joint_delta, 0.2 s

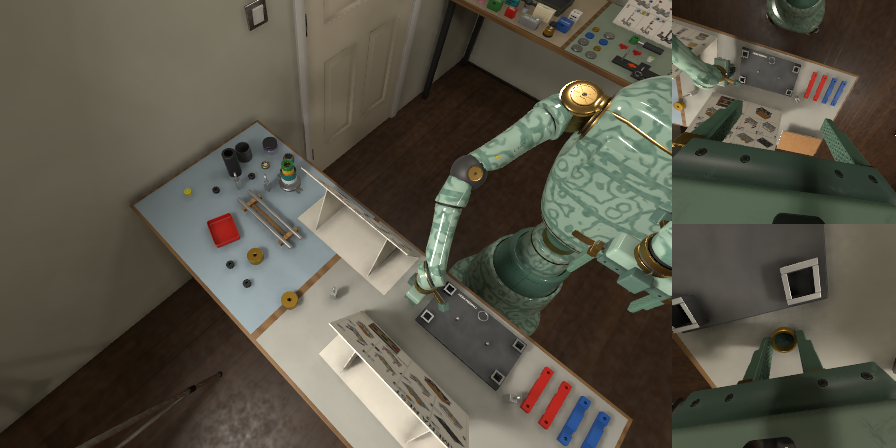R joints 75 25 -118 52 116 -60 137, 532 -269 797, -1 1 -100, 100 -6 -1, 34. L joints 126 3 -101 65 163 -119 101, 476 -2 1294, 0 0 -100, 0 100 0, 110. Torso joints 409. Base. Camera 997 -245 1941, -38 -30 -87, -66 75 2

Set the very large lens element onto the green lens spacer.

R526520494548493491528494 L500500500501500500501500 B500500500
